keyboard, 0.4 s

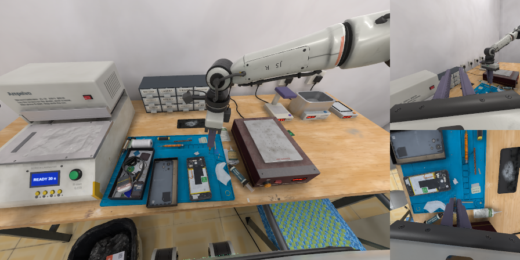R 62 392 316, 0 100 0, 19 0 98, 9. L -370 126 195, 62 -1 79, 79 0 -62, 24. Base. Head -5 46. Camera 480, 0 72 70, 100 0 0

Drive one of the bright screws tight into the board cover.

R> r6 x9
